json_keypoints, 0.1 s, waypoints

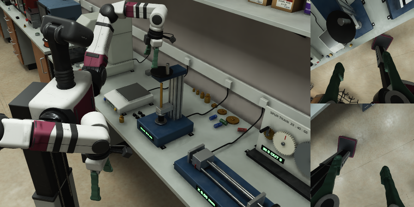R 271 -287 406, 0 0 -100, 0 -100 0, 100. L 291 381 517, -18 10 -98, 48 -86 -18, 100. Camera 543 -881 1099, -15 83 -54, 98 18 0
{"right": {"points": [270.9, -287.2, 526.4, 270.9, -227.3, 406.3, 270.9, -347.3, 406.4]}, "left": {"points": [313.0, 368.2, 634.1, 319.7, 328.9, 506.0, 262.5, 432.1, 527.6]}}

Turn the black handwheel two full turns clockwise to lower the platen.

{"done": true}
